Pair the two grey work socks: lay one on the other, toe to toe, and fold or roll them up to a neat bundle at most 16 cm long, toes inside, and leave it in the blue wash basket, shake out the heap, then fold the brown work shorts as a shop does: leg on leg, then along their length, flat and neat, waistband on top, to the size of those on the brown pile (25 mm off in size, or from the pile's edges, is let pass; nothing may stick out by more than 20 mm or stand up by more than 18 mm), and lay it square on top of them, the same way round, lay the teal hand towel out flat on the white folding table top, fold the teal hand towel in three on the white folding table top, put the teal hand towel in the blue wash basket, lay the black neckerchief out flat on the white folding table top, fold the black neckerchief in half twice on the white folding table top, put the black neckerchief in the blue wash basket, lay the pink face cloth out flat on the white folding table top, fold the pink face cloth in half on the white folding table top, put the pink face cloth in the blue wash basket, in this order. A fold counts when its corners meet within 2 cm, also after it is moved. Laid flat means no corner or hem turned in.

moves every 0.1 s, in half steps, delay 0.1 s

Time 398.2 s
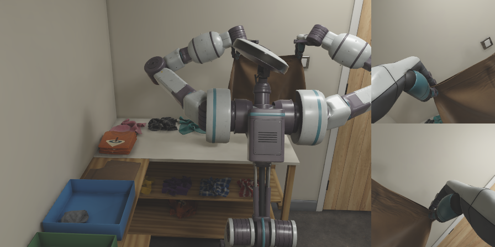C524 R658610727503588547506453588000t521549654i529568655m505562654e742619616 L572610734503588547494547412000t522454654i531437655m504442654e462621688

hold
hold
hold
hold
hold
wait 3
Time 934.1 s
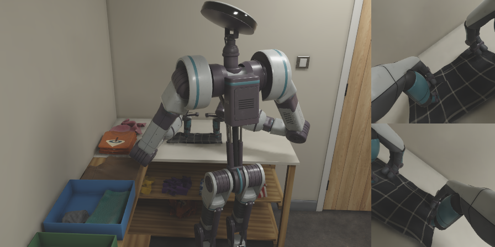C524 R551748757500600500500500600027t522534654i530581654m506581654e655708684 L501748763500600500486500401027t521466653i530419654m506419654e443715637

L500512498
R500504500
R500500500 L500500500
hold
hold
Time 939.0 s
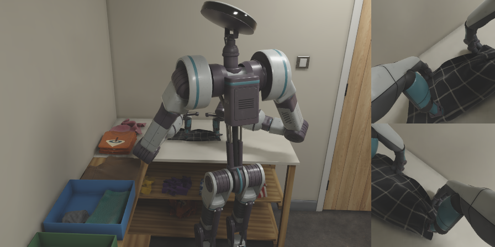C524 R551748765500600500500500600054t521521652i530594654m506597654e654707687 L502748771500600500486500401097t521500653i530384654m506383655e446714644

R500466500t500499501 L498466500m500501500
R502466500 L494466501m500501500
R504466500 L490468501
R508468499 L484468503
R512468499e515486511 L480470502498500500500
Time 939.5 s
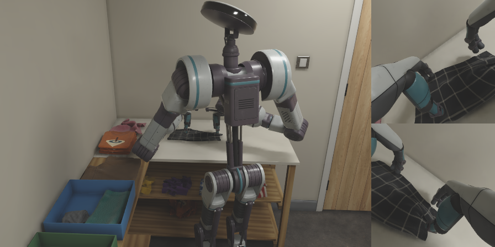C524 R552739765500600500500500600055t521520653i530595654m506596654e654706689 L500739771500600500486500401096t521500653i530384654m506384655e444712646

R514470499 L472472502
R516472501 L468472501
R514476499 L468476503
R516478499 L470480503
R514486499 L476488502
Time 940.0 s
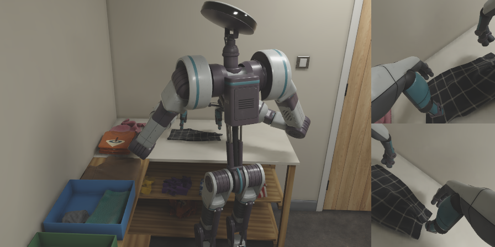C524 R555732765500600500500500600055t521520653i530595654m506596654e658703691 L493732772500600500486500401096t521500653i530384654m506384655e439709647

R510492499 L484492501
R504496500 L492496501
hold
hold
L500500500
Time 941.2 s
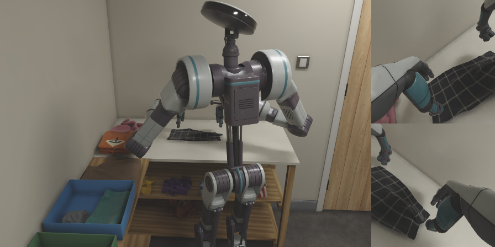C524 R556729766500600500492500600046t521525653i530591655m506591655e660700693 L490729770500600500478499402079t521492653i530393654m506392655e434706646

R478494516500472500500t500501500i500498500m500499500 L502494478500532498500t500489500i500511500m500511500
R478494518500470500500t500499500m500499500 L502494478500534498500t500490500i500511500m500511500
R476496516500470502500t500498500 L504496478498534500500t500491500i500505500m500511500
R476496518500470502500 L504498478498534500500t500492500i500505500m500506500
R476498516500470502500e506478525 L506498480500534498500t500498500i500504500m500504500
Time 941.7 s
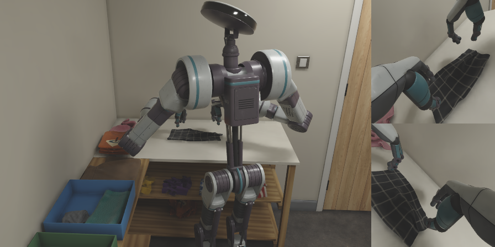C524 R550728771500600500467500594040t522528653i530588655m506589655e661696698 L490728765499600500451499413047t521476653i530408654m506409655e427701644

R474498518502470500500e504476524 L506498482500534498500t500497500
R475498516500470500500e500480524 L505498484500534498500t500495499i500503499m500503499
R473498516500470502500 L507498487498534498500t500499500i500501500m500500499
R473502514500470502500 L507506485498534500500t500500501
R473500514500470502500 L509500489500534500500t500501501i500499501
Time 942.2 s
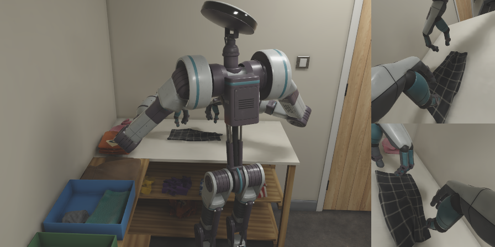C524 R543728775500600500443500582040t522528653i530588655m506589655e660691705 L492728760500600500427500432039t521472653i530413654m506412654e423697646

R473498514500470500500 L509498491500534500500m500500501
R471502511500470500500 L513504491498534498500
R469504513500472502500 L515504491498534498500
R469506513500472502500 L519506492498532500500
R471508513500472500500 L523508492500532500500
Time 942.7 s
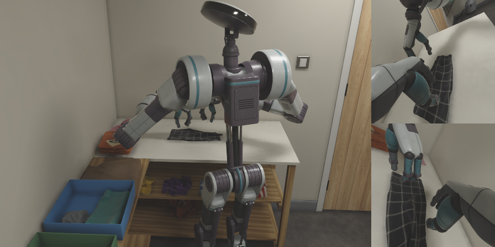C524 R535728778500600500423500564040t522528653i530588655m506589655e656688711 L495728758500600500410500457040t521472654i530412655m506412655e423695651

R469512511500472500500 L527512492500534500500
R467512513500472502500 L529512493500534500500
R465514511500472502500 L531514493498534500500
R467514511500472500500 L531514495498534500500
R465516511500472500500 L535516495500534500500
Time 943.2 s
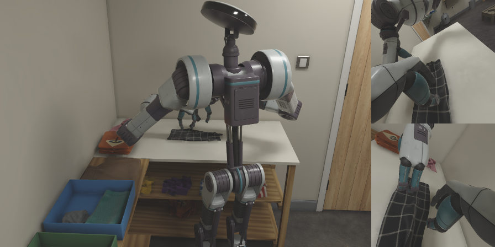C524 R527731781499600500409499542040t522528653i530588655m506589655e649687718 L502731756500600500401500486040t521472654i530412655m506412655e427694658

R465518509500472500500 L535518493500532500500
R467518509500474500500 L535516495498528498500
R471514507500478500500 L530514497498526500500
R479510506500484500500 L524512498500520500500
R486508503500488500500 L516508499500514500500
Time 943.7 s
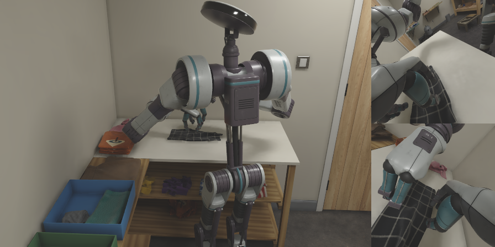C524 R519735784500600500402500521040t522528653i530588655m506589655e640686723 L511735755500600500401500512040t521472654i530412655m506412655e433694665

R492506501 L508504499
L502500500500502500500
hold
L500500500
hold
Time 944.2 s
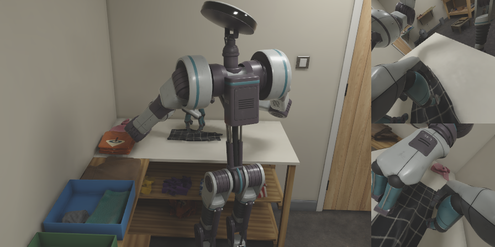C524 R517736784500600500401500517040t522528653i530588655m506589655e639686723 L512736755500600500401500517040t521472654i530412655m506412655e434694666

hold
R500504498 L500504502
R500510498500500502500 L498508504
R502518496 L495516506500500498500
R502522498500502504500 L495522506
R502526498502502504500 L495526508500502498500
R502530498502502504500 L495528508500502498500
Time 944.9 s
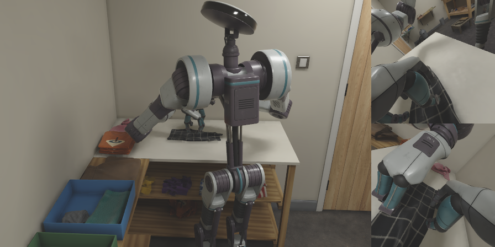C524 R517740783498600500402498518040t522528653i530588655m506589655e639689721 L512740756501600500401501517040t521472654i530412655m506412655e435695666

R500532498502502504500 L495530506500500498500
R500532498500502504500 L498532502500500498500
R500530498 L500530500500500498500
R500524500 L500526500
R500520500 L500520498
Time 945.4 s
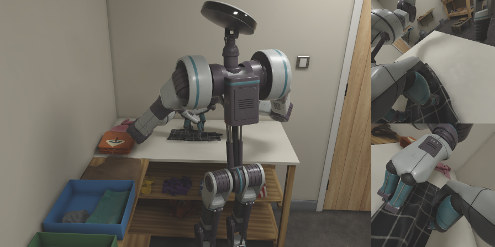C524 R518748783495600501402495519040t522528653i530588655m506589655e639692718 L511747757503600500402503517040t521472654i530412655m506412655e437697665

R500514500 L500512500
L500506500
hold
hold
hold
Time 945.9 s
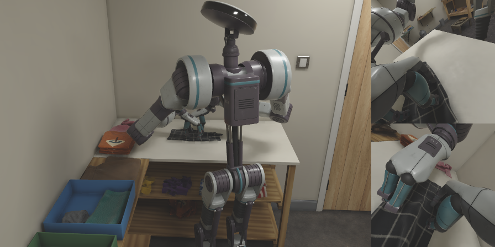C524 R518750783495600501402495519040t522528653i530588655m506588655e639692718 L511750757503600500402503517040t521472654i530412655m506412655e437698665

R500502500
R500504500 L500502500
R500506500 L500504500
R500506500 L500506500
R500508500 L500506500i500500499
Rt499500500 L500506500t500500499
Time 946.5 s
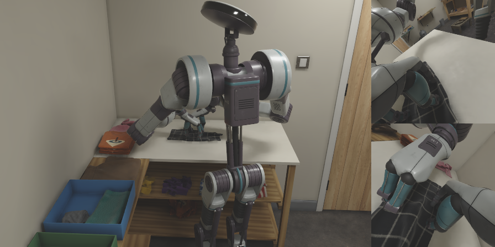C524 R518750783495600501402495519040t522528653i530588655m506588655e639692718 L511750757503600500402503517040t521472654i530412655m506412655e437698665

hold
Li501500500
Rt500500501 Lt501500500
hold
Lt501499500i500499500m500501499
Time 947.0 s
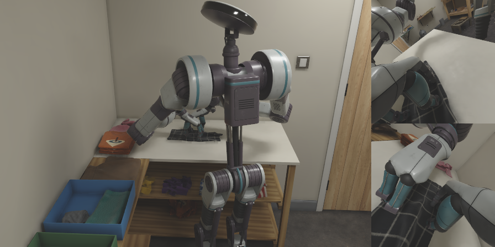C524 R518750783496600501402496519040t521528654i530588655m506588655e638692718 L511750757503600500402503517041t521473653i530412654m506412655e437698665

Lt501496500i499501500m500502499
Lt501492499i499504500m500503499
Lt501491499i500505500m500503500
Lm500503500
R500508500t500499500 Lt501497500
Lm500502500
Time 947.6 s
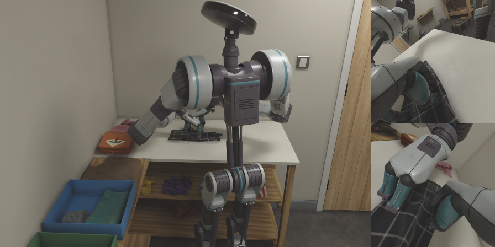C524 R517750783496600501402496519040t521528653i530588655m506588655e638692718 L511750757503600500402503517028t521465652i530416654m506417654e437698665

Lt500501500i500499500
R500508500500500498500 L500504502500500502500
R500508502501500494500 L502506502t500502500
R498508502 L502506500500500502500t500502501
L500506500t500503501
hold
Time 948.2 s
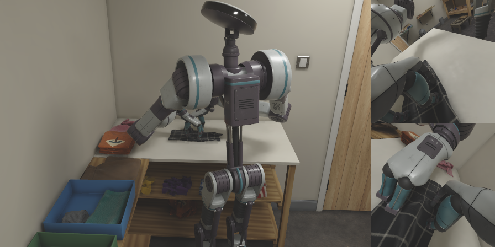C524 R517751783499600501402499519040t521527653i530588655m506588655e637692719 L511750757501600500401501517029t522465652i530416654m506418654e437698665

R502508500
Rt501500500 L500508500
Li500499501
hold
Rt501500500
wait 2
R500508502498500500500
R500508502498500498500
R500508502498500496500 L498506502
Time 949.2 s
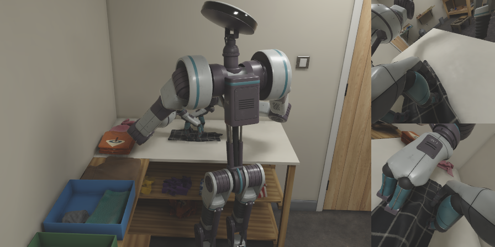C524 R517751783500600500402500519040t521528653i530588655m506588655e637692719 L511750757501600500401501517029t522466652i530416654m506418654e437698665

Rt501500500i500501500
hold
L500508500
Rm499500500
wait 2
Rt500501500m500499500 Lt500501501i500500499
Rt500504500i500496500m500496500 Lt500492499i500505499m500503500
R502508502498502500500t500505500m500495500 Lt502481495i500513497m500507498
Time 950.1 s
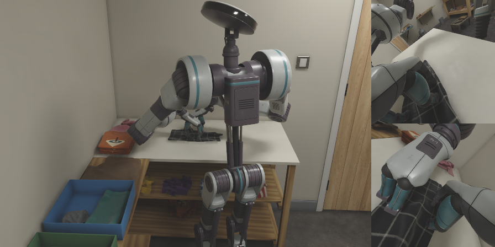C524 R517751783500600500402500519039t522528653i530588654m505587654e636692720 L511750757501600500401501517029t522466653i530416654m506418654e437698665

R502510502i500496500m500495500 Lt503470490i499519495m500511497
Rt500504500i500496500m500495500 Lt503475491i499516495m500510497
Rt500505500i500496500m500495500 L500506502i500514495m500507498
Ri500496500m500495500 L500508500t502486495i500512496m500505499
Rt500505500i500496500m500495500 L500510500i500513496m500505499
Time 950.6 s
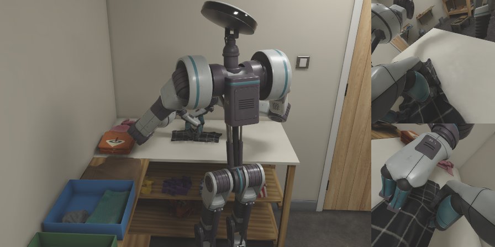C524 R517751783500600499402500519027t522533653i529581654m505579654e636692720 L511751757501600500401501517000t523446648i530427652m506429651e437698665

Rt500505500i500496500m500495500 Lt501485494i499514495m500505499
Rt500506500i500496500m500495500 Lt501484494i499515495m500506499
Rt500506499i500496500m500495500 L500508500i500516495
Rt500507499i500496500m500495500 Lt502483493m501506498
Rt500507499i500496500m500495500 L500510500t502482493i500517494m501506498
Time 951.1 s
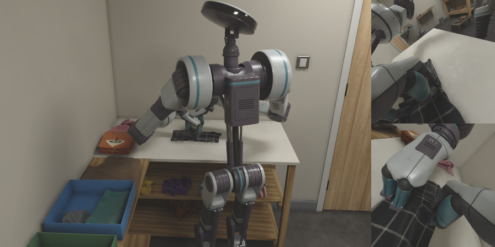C524 R517751783501600499402501519016t521538653i529575654m505572655e636692720 L511750757502600500401502517000t523446649i530428653m506432652e437698665

R502508502t500505500i500496500m500495500 Li499518493
Rt500501500i500496500m500498500 L500510498m500506498
Rt500500499i500495500m500500499 L500508498t502481492m500507498
Rt500500499i500495500 Li500519493
Ri500494500
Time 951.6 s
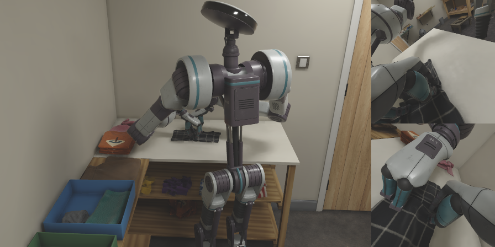C524 R517751783500600499402500519011t522538653i529570655m505570654e636692720 L511750757502600500401502517000t523446649i530427653m506433652e437698665

R504510500t501511498i500494498m501497499 Lt502480491m501506497
Rt502522493i500488494m501493497 Li498520492m501507497
Rt503532488i500483491m501489496
Ri499483492
hold
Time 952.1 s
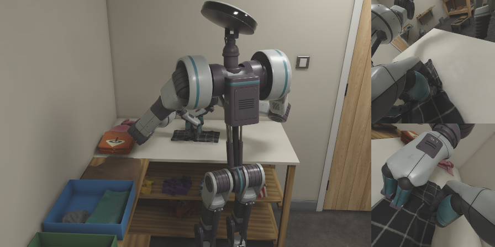C524 R517751783500600499402500519000t522546652i531565653m506566653e637692719 L511750757502600500401502517000t523446649i529428654m506434652e437698665

Rt503528489m500492496
Ri501481491m500492496
Rt505528488
R501502506t505528488i504480491m501491496 L498504500
R502494504 L498498500
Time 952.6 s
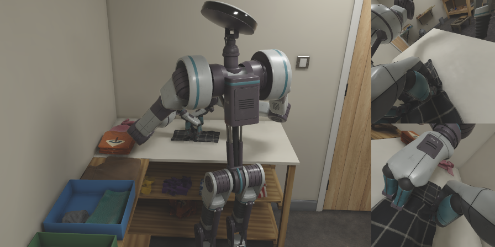C524 R517751782500600499402500519000t520547652i525566654m505565653e637692719 L511750757502600500402501517000t523446649i529428654m506434652e437698665

R502482504 L500486500498500502500t502479491
R500468502t504528489i494484493 L500472498
R500456500502498500500i492486494 L500458498500502502500
R500452498m501491496 L500454498m500507497
R500450498t505528488i494483492m501490496 L500452500i500521492
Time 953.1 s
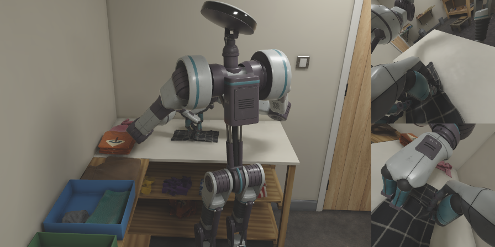C524 R517743783500600500402500519000t520549652i533564654m506564653e638689721 L511743757500600500402500518000t523445650i529428654m506434653e436695667

R500448500i497479491 L500450500
R498446502t506528488m501489495 L498448500500500502500t503478491
R498446502i500478490 L498448498t503478490
R498446502500498500500i500478490 L498448498m501507497
R496446502t506530487m501489494 L496448498i499521491m501508496
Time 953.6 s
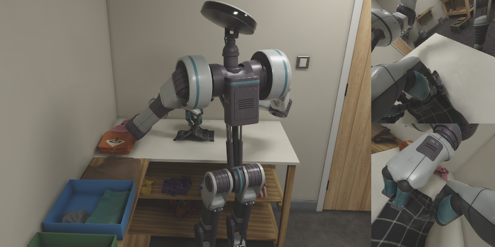C524 R517729783500600500402500518000t519549652i530564655m506564654e639685725 L511729757499600500402499518000t523446650i530428654m506434653e433691670

R494446503 L496448500t502477490
R494446501 L496448500498498500500m500508496
R492446503t505529487 L496448500
R492446503 L494446499i497521491
R492450503 L494450497
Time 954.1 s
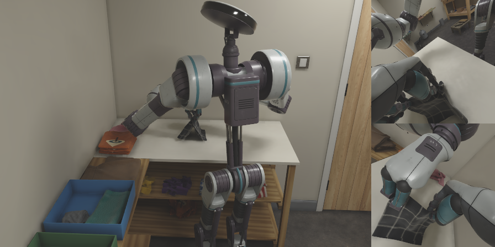C524 R515715783500600500402500518000t520549652i533563654m507564654e638680729 L510715757499600500402499517000t523445650i532429654m506435653e431687672

R494454503 L494454499
R494464501 L494466499
R494474501 L496474500
R496486502498498500500 L498486498
L498494500
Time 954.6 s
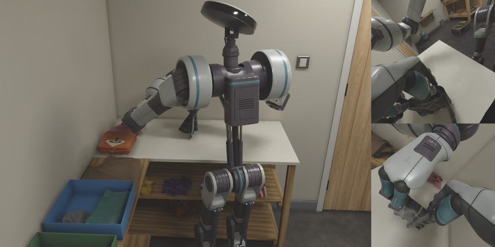C524 R513705784500600500402500517000t520549652i533563654m507564654e636677732 L509705757499600500402500517000t522445650i531429654m506435653e430684674

R500500502500500500500
L500500500
hold
hold
hold
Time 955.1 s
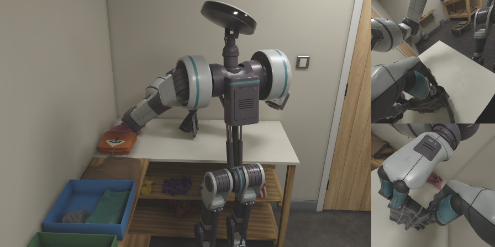C524 R513705784500600500401500517000t520549652i533563654m507564654e636677732 L509705757499600499402500517000t522445650i531429654m506435653e430684675

hold
hold
hold
hold
hold
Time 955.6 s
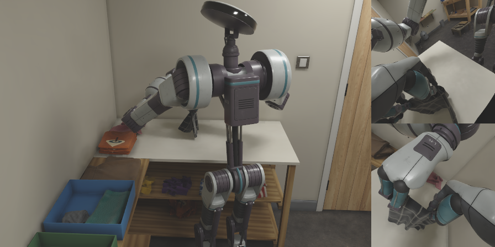C524 R513705784500600500401500517000t520549652i533563654m507564654e636677732 L509705757499600499402500517000t522445650i531429654m506435653e430684675

hold
hold
hold
hold
hold
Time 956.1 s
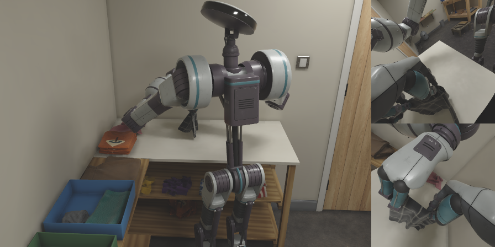C524 R513705784500600500401500517000t520549652i533563654m507564654e636677732 L509705757499600499402500517000t522445650i531429654m506435653e430684675

hold
hold
hold
hold
hold
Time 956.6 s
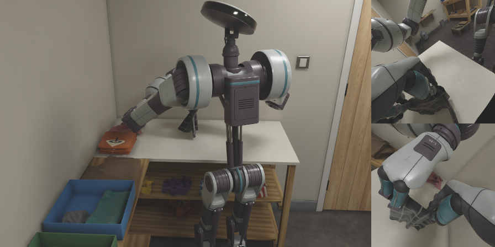C524 R513705784500600500401500517000t520549652i533563654m507564654e636677732 L509705757499600499402500517000t522445650i531429654m506435653e430684675

hold
hold
hold
hold
hold
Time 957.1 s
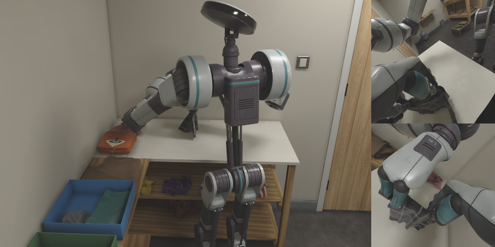C524 R513705784500600500401500517000t520549652i533563654m507564654e636677732 L509705757499600499402500517000t522445650i531429654m506435653e430684675

hold
hold
hold
hold
hold
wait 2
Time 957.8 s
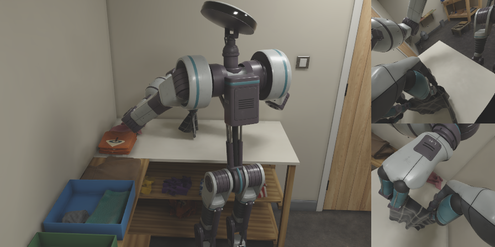C524 R513705784500600500401500517000t520549652i533563654m507564654e636677732 L509705757499600499402500517000t522445650i531429654m506435653e430684675

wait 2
R502504502 L502506498
R504510500500498502500 L504512498500498502500
R506520501502496504500 L508520499502496504500
R510526501501496506500 L512524499502496504500
R514528499501496506500 L516528497502496504500
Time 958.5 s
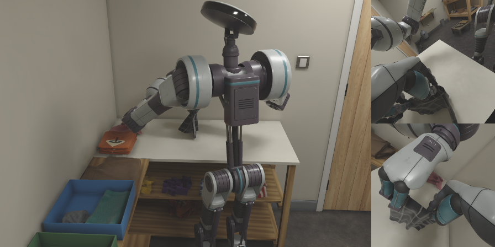C524 R514707784498600500401498516000t520549652i533563654m507564654e637679730 L509707757498600500401498516000t522445650i531429654m506435653e430685674

R518530500501496506500 L520530498501496506500
R520530498501498506500 L524530496501498506500
R524530498501500508500 L526530496501498508500
R528526498501500508500 L528528497501500508500
R532526501501500508500 L530526497503500508500
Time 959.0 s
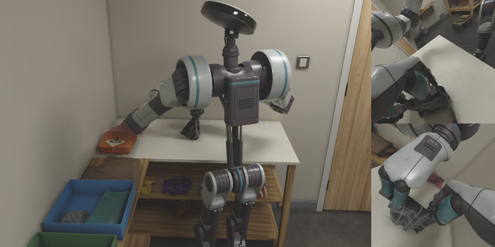C524 R519715783492600501401492514000t520549652i533563654m507564654e644682724 L515715756492600501401492513000t522445650i531429654m506435653e434687675

R532524499501500508500 L532524497503500508500
R532524499501500508500 L532524497501500508500
R532524499501500508500 L532524497501500508500
R532524499501500508500e534502477 L530526497501500508500
R530528499501500508500 L530528497501500508500
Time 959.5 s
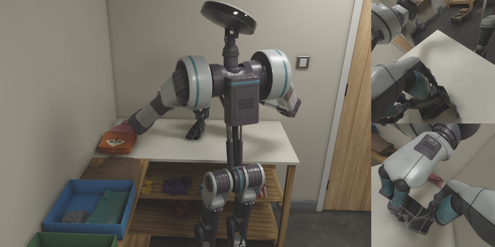C524 R526720783485599502402485514000t520549652i533563654m507564654e653684718 L522721756485599502402485513000t522445650i531429654m506435653e439689678

R530528499501500510500 L528526498501500508500
R528528498501500510500 L528528497501500508500
R528528500501500508500 L528528497501500508500
R526528498501500508500 L530528497501500510500
R528528498501500510500 L528528497501500510500
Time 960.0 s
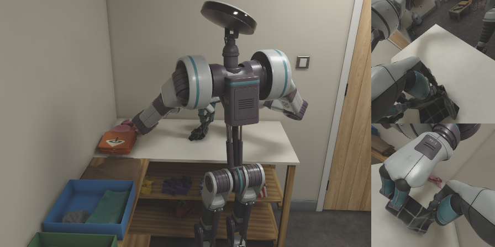C524 R533727782478597503404477513000t520549652i533563654m507564654e660686711 L529727755477597503404477513000t522445650i531429654m506435653e444690681

R530528501501500510500 L528528497503500508500
R530528499501500508500 L530528497501500508500
R528526498501500508500 L528528497501500508500
R528526498501500506500 L530528497501500508500
R528528498499500506500 L530526497501500506500
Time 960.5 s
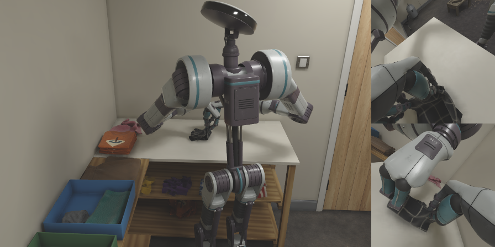C524 R540734782470595504406469513000t520549652i533563654m507564654e665688704 L536734755470595504406469513000t522445650i531429655m506435653e451692683

R528526498501500506500 L530526497502500504500
R530526499 L530526497502500504500
R530524499500500504500 L530526497501500506500
R530524499499500506500 L530524497501500506500
R530522499501500506500 L532522497502500504500
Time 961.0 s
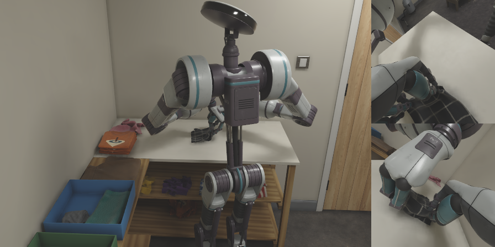C524 R548740781465594505407465513000t520549652i533563654m507564654e668690698 L543740754465593505407465513000t522445650i531429655m506435653e457693685

R530522499 L532524497
R530518499 L532520497500500502500
R528516498 L530516497
R526514498 L526514496
R520512500 L520512496
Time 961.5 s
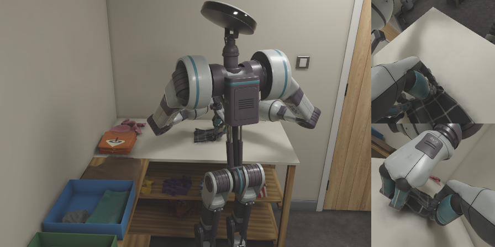C524 R555745781463593505408463513000t520549652i533563654m507564654e672690694 L551745754463593505408463513000t522445650i531429655m506435653e463695687

R514508501 L516508497
R508502501
hold
hold
hold
